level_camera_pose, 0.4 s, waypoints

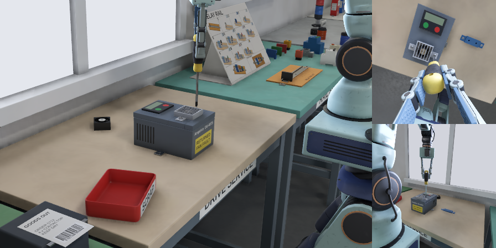R 45 312 1363, 0 100 0, -10 0 99, 31. Base. Camera 593, 1 36 93, 100 -3 0
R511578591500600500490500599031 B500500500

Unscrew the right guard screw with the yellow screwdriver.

R511578590500600500576500565022
